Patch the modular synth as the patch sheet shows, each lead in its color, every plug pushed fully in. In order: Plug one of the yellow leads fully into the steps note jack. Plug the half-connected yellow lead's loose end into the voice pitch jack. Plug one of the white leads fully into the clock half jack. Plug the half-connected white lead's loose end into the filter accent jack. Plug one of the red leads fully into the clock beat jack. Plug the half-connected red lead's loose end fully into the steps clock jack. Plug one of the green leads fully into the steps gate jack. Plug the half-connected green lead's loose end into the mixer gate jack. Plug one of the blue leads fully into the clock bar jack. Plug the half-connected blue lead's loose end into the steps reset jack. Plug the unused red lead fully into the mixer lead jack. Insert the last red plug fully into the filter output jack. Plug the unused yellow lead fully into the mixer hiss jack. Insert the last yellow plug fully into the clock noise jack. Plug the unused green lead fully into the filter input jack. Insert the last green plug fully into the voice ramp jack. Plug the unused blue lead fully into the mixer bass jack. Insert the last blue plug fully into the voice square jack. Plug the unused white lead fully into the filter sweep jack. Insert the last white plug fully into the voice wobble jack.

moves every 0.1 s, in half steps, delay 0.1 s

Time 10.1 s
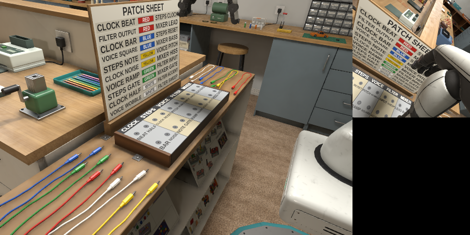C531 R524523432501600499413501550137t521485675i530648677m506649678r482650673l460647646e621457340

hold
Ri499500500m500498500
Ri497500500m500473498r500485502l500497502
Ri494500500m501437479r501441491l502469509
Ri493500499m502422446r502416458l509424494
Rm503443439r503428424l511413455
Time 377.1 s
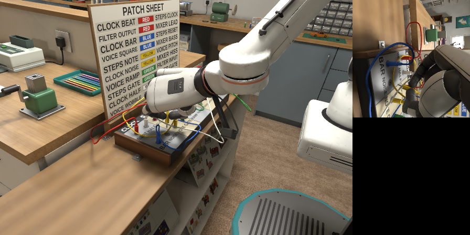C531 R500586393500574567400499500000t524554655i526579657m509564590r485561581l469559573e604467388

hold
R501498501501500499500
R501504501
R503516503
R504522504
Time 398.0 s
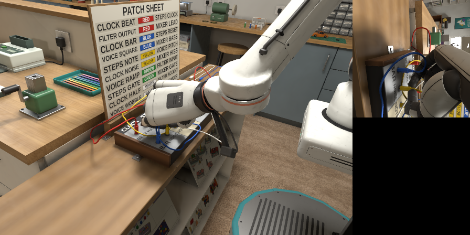C531 R500590388500571570400499500000t521554654i526577655m509564589r485561580l469559573e600470383

Rt503492501i498510501m500499509r500498508l501497510
Rt503491502i498511502l500499508
Rm500500503r500500503l500501504
Rt500498500i500502500m500500503r500500503l501500502
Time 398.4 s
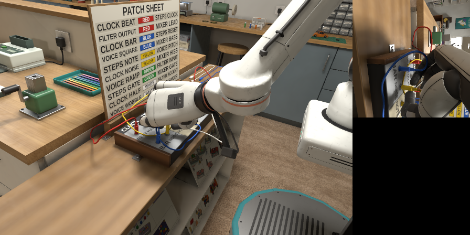C531 R501591388500571571400500500008t525546655i525588657m509563599r486558589l469555583e600471383

Ri500499500m500500503r500500503
R501498501m500500503
R500494503t500501500m500500503r500499502
R500490506r500499502
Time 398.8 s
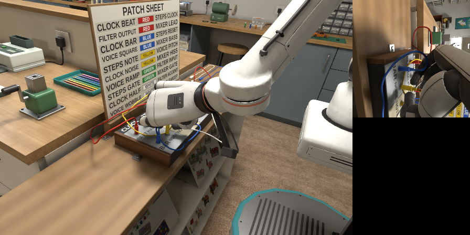C531 R500590389500570571400500500009t525545654i525588657m509563603r486558592l470555584e600470383

Rm500499502
hold
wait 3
Rt500503500i501496500
R501498501t500504500i501494500
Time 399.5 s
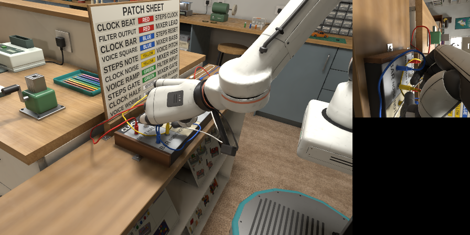C531 R500589389500571571400500500008t525546655i525588657m509562605r486557594l470555584e601470384

Rt500504500
Rt499503500i500494500
Rt499503500i500494500
Rt500503500
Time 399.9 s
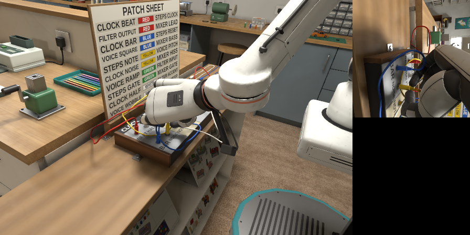C531 R500589389500571571400500500000t524550655i526581657m509562605r486557594l470555584e601470384

Rt500504500i501494500
Rt501500499i501498498
Rt501506496i501493495m500500497r500500498l500501498
Rt502512493i502488492m500499495r500500496l501500496
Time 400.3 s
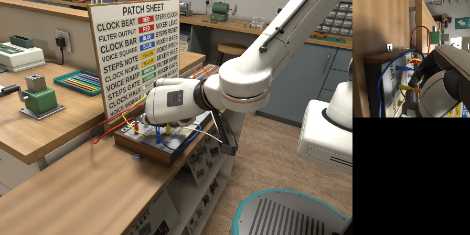C531 R500589389500571571400500500000t525551654i526577657m509562605r486557593l470555584e601470384

Rt502515492i503485491r500500496l501501496
Rt502515493i503485492m500500495r500500496l501501496
Rt502515493i503485491m500500495r500500496l501501496
Rt502516493i502484491r500501496
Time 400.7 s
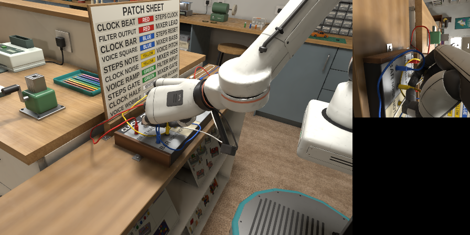C531 R500589389500571571400500500000t525554653i528576656m509561598r486557588l470557579e601470384

Rm500500496r500501496l500501497
Rm500500496r500501496l500501497
R507502499i503483491m500500496r500501496l500501497
R509504497m500501496r500501496l500501497
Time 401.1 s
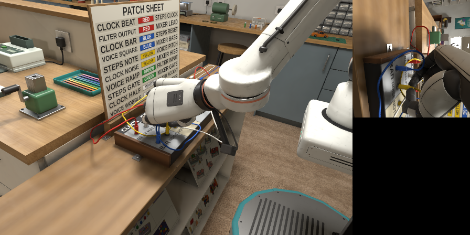C531 R500589389500571571400500500000t525554653i526576656m510561593r486558583l470558575e601470384

R507510499
R506514500t502516492m500502498r499502498l500501498
R506518500
R507522502
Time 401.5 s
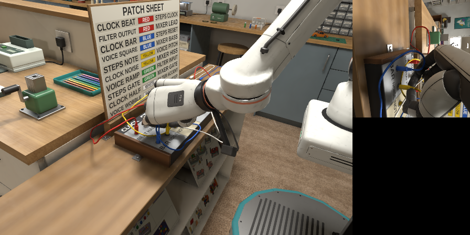C531 R500590389500571571400499500000t523554653i528577657m510563590r486559580l469559573e601470383

hold
hold
hold
R508510503t505515494i502482490r500501500
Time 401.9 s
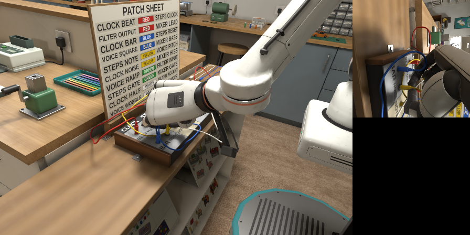C531 R500590388500571570400499500000t521555653i528577657m510563590r486560580l469559572e600470383

R508504503t504508497i501490494m500499504r500499502l501499502
R506504503t503497500i499502498m499498510r500498506l501497508
R506504503t502492502i498509500m499500511r500497512l501498507
Rt502491502i498510500m499500509l501498509
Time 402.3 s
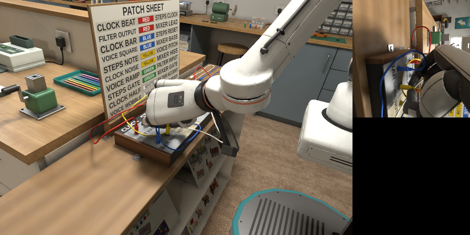C531 R501590389500571570400500500000t523553653i527579656m509561596r486558584l469557577e601470383

Rt501492502i498509500m500500503
Rt500497500i499503500m500500503r500500503l501499504
Rm500500503r500500502l500500502
Rt500501500i500498500
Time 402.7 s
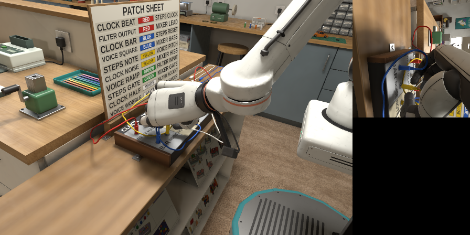C531 R501591389500571571400500500010t524545655i525589656m509562603r486557593l470555584e601470383

R499494501m500500502
R496490504
Ri500499500
R501496501
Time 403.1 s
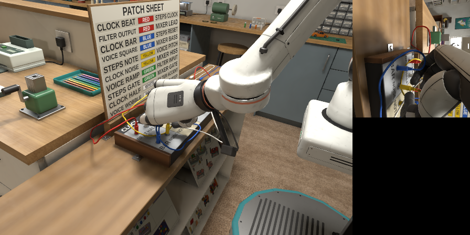C531 R500589389500571571400500500008t524545655i525588657m509561605r486557594l470556585e601470384

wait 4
Rt500502500i500497500
Rt500505500i501495500
Ri501495500
R501498501t500504500i501494500
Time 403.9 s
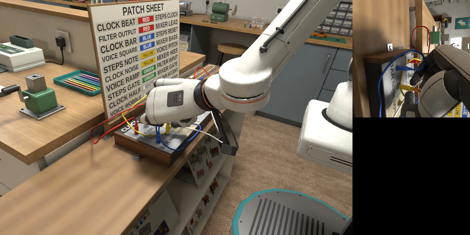C531 R500589389500571571400500500004t524548655i525585657m509562605r486557594l470556585e601470384

Rt500503500i500495500
Rt500503500i500495500
Rt500503500i500494500
Rt500499499i500499499
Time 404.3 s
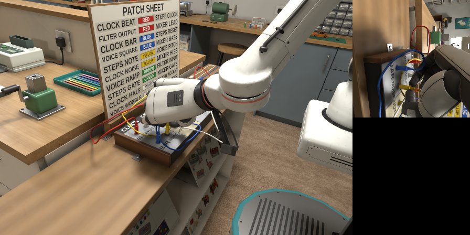C531 R500589389500571571400500500000t524552655i526580658m509562605r486557594l470556585e601470384

Rt501505497i501494496m500500499r500500498l501500499
Rt501511494i502490493m500500496r500500496l501500496
Rt502516492i503486492m500500495r500500496
Rt502515493i503485492m500500495r500500496l501501496
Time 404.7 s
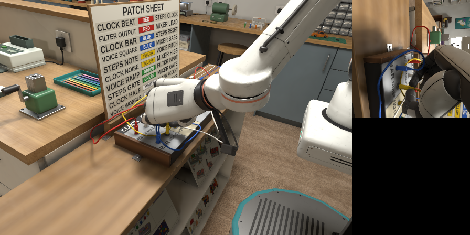C531 R500589389500571571400500500000t524553654i526578656m509562602r486557591l470556582e601470384

Rt502515493m500500495r500500496l501501496
Rt502515492i503484491m500500496r500500496
Rt502516492m500500496r500501496l500501497
Rm500500496r500501496l500501497
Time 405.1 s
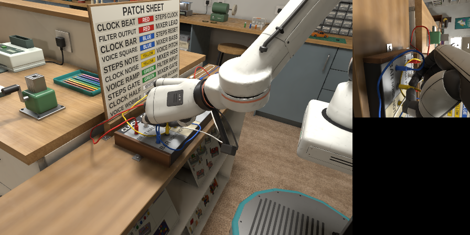C531 R500589389500571571400500500000t524555653i526577656m509562596r486557586l470557577e601470384

R506502500m500500496r500501496l500501497
R508504500m500500496r500501496l500501497
R508508500
R506514500m500501497r499502498l500501498
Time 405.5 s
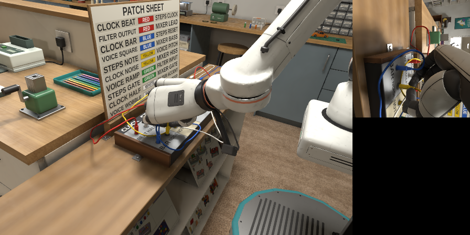C531 R501589389500571571400500500000t524555653i526577656m509562592r486558582l470558574e601470384

R506518500
R507520502
R506520503m500501499r500502499
R507520504
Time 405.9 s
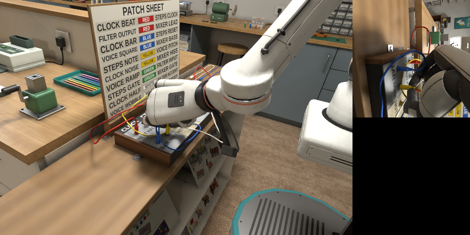C531 R501590389499571570400499500000t522555653i526578655m509563589r486559580l469559573e601470383

hold
hold
R507518507
R507518510
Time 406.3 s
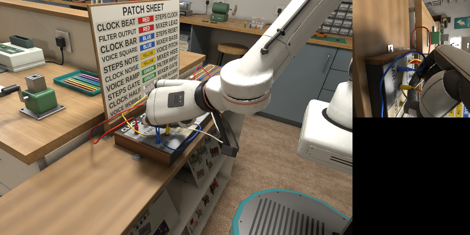C531 R500590389499571570400499500000t522555653i526578655m509564589r486561580l469559572e601470383

hold
hold
hold
R507506504i503484492
R507502504t503510495i502490495m500500503r500499502l501499502
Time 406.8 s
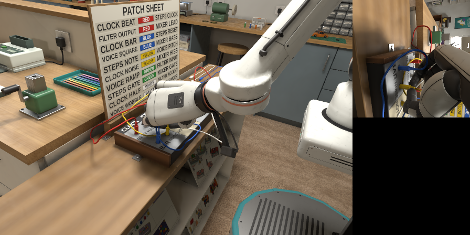C531 R501591389500571570400499500000t523555653i526577655m509564589r486561580l469559572e600470384

Rt501499499i499501499m500499508r500496505l501498504
Rt500492502i497509501m500498515r500497512l501497510
Rt500490502i498510501l500498506
Rt500490502i498509502r500500507l500499504
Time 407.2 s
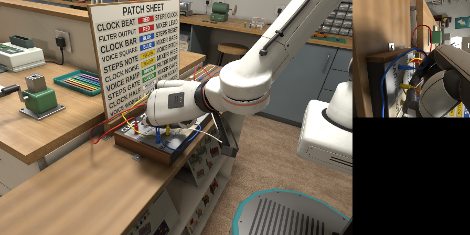C531 R501591390500571571400500500000t524551654i526583656m509561600r486557588l470556579e600470384

Rt500496500i499503500m499500503r500500503l500500503
Rm499500502r500500502
R501496499t500501500i500499500m499501502
R502482490498498504500i500499500m500501502l501500502
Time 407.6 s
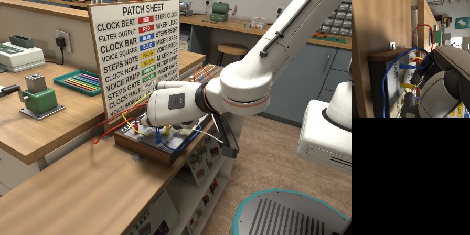C531 R501591390500571571400500500009t524545655i525589656m509561605r486557593l469556583e600470383

R503466480497496506500
R506446480494496508500m500500501
R506432486493498513500m500500499
R513432507488508514500m500500499
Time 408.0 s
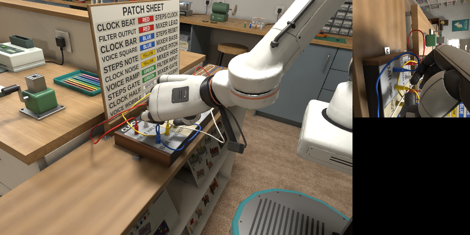C531 R501585386496572569400496498009t524545655i525589657m509562606r486557594l470556585e605467385

R522446532483518514500
R526466553480526514500
R528484564480530514500
R530496566481530512500
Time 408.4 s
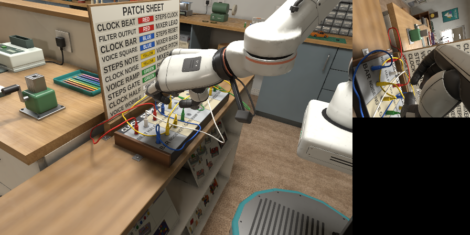C531 R505573391494579561402485510009t524545655i525588657m509562605r486557594l470556585e615461392

R528496564483530514500
R528494564483532514500
R528494564484532512500
R528494564486532514500
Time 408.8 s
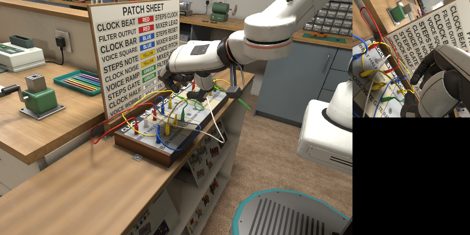C531 R512573406498588547410478538009t524545655i525588657m509562605r486557594l470556585e623458399

R528494561486532514500
R530496560486530514500
R530496560487530515500
R530498560487532515500
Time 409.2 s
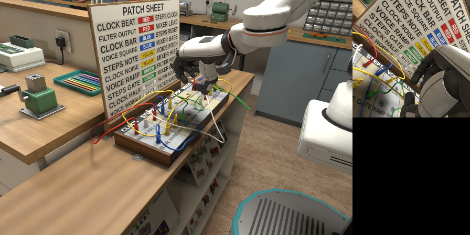C531 R517572417498593538423475558009t524545655i525588657m509562605r486557594l470556585e627457402

R530498560488532514500
R529498559490532515500
R529498559490534515500
R529498559490532515500
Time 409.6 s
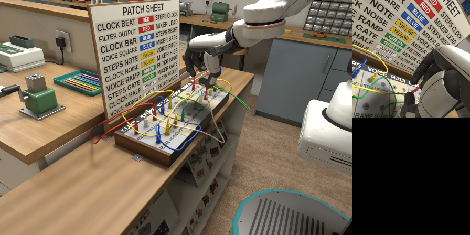C531 R524572431494596528446474580009t524545655i525588657m509562605r486557594l470556585e632456405

R529498559490532515500
R530498557493532515500
R529498556493532515500
R530498554493534515500
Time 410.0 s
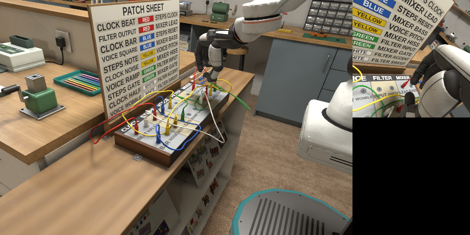C531 R529572442489597522467476591009t524545655i525588657m509562605r486557594l470556585e635456406

R530500554493534515500
R529500556494534517500
R527500554495532515500
R529502553495532515500
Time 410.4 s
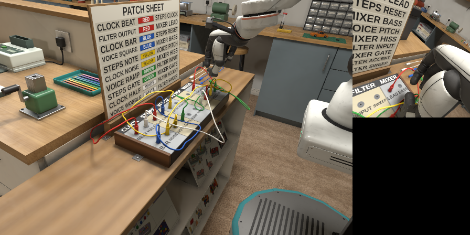C531 R536572456481596519498480598009t524545655i525588657m509562605r486557594l470556585e637456407

R529504553495534515500
R530508554497536514500
R529510556497536514500
R527514554497534514500
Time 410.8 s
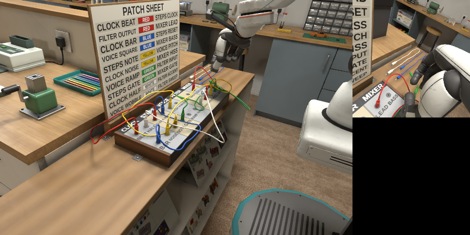C531 R541573466475595520523485596009t524545655i525588657m509562605r486557594l470556585e636456408

R529516553498534513500
R529516553498536513500
R529518553498536513500
R527518554498534513500
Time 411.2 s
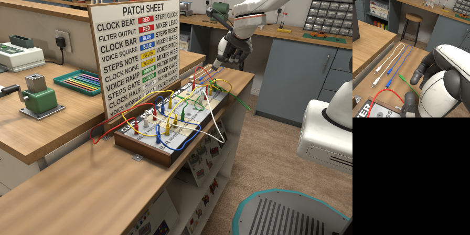C531 R547577479470592525549492587009t524545655i525588657m509562605r486557594l470556585e631456410

R529518553500534511500
R529518553501536513500
R526522553501536513500
R523544547500532506500
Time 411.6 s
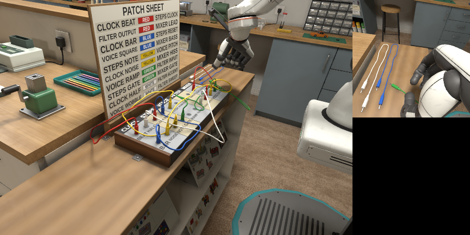C531 R553581491469589532570499571009t524545655i525588657m509562605r486557594l470556585e625458414

R518562539497524500500
R511562523497514494500
R505550509497506491500
R500526500
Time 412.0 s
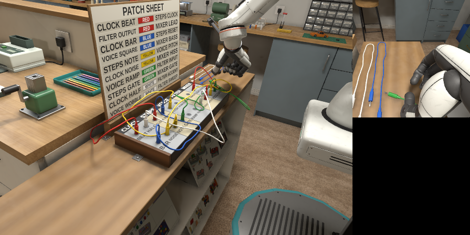C531 R557594500475590536583501556009t524545655i525588657m509562605r486557594l470556585e611463423

hold
hold
hold
hold
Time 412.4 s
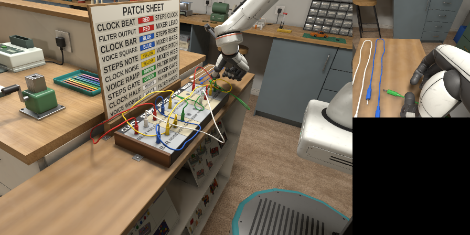C531 R557596500476590536583500556009t524545655i525588657m509562605r486557594l470556585e610464424

hold
hold
R501500499
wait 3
R493508513
R483518525500500503500
R478524529
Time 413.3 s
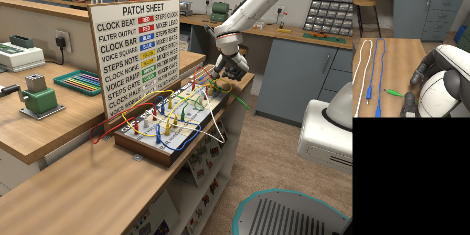C531 R556597501476590536583500556009t524545655i525588657m509562605r486557594l470556585e609465424

R481524526
R488524520
R493522513
R497522506501500499500
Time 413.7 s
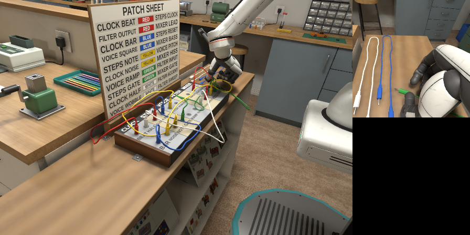C531 R552603506475590535583501556009t524545655i525588657m509562605r486557594l470556585e603469429

R497520503
R500512500500500500500
hold
hold
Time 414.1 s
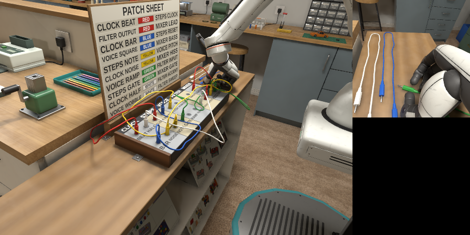C531 R551607507476590536583500556008t524546654i525588656m509562605r486557594l470556585e599471431

hold
Rt500502500i500497500
Rt500504500i501495500
hold
Rt500504500i501495500
Ri500495500
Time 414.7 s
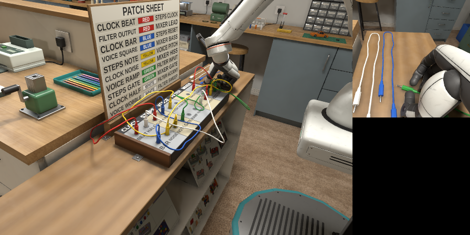C531 R551607507476590535583500556003t525549654i526584657m509562605r486557594l470556585e599471431

Rt499503500i500495500
Rt499503500i500495500
Rt499503500i500495500
Rt500499500i500499500
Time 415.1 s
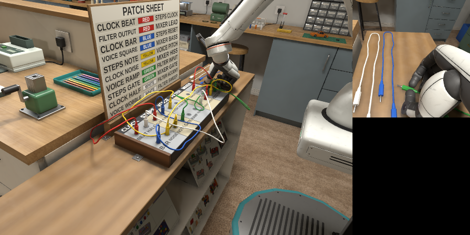C531 R551607507476590535583500556000t525552655i526579657m509562605r486557594l470556585e599471431

Rt500502499i500498498m500500498r500500498l500500498
Ri501497497m500500495r500500496l500500496
R500496500t500504498i501496498r500500496l501500496
R501490501m500500495r500500496l501501496
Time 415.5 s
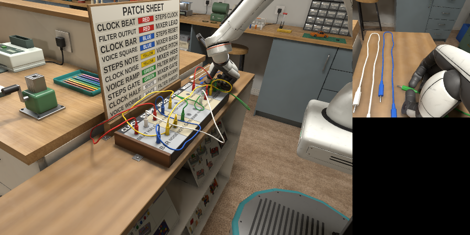C531 R551607507476590535583500556000t525552654i526578656m509562603r486557592l470556583e599471431

R503484500i500498500m500500496r500500496l501501496
R503480497t501502500i500499500m500500496r500500496
R503478494m500501497r499501497l500501498
R504476493m500501499r499502498
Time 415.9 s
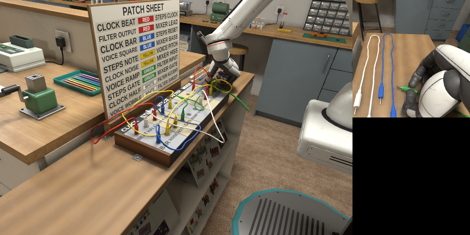C531 R551604507476590535583500556000t524552654i526577657m509562597r486557587l470557578e601470430

R509478492t500503499i500498499
R509482492
hold
hold
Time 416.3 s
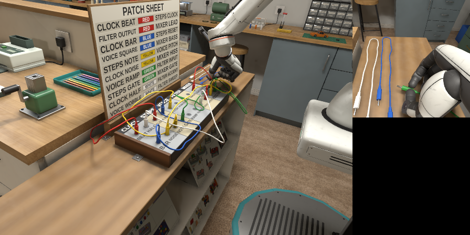C531 R552600505476590535583500556000t525552655i526578657m509563596r486559585l470558577e605467427

R501498499
hold
hold
hold
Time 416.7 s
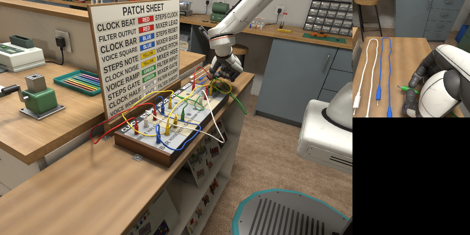C531 R552599505476590535583500556000t525553655i526578657m509563596r486559585l470558577e605467427

R503472500501496501500t501504498i501496498
R506442497504492504500m500500498r500501498l500500499
R509416495505488509500t501505498i501495498m500500497r500501497l500501498
R507406493508484509500m500500496r500501497l500501497
